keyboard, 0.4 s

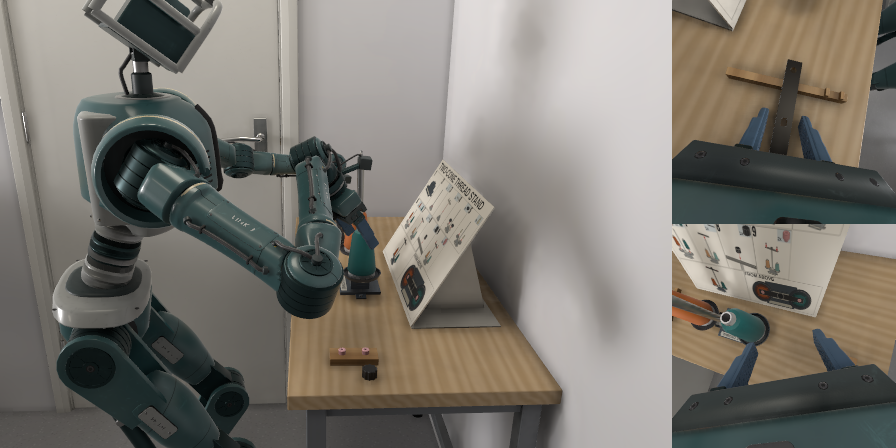R 53 400 1082, 47 83 28, 52 0 -86, 78. L 17 571 1577, 9 81 -58, -99 0 -14, 43. Base. Camera 594, 0 33 94, 100 -1 0

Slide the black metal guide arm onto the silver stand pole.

L> x40
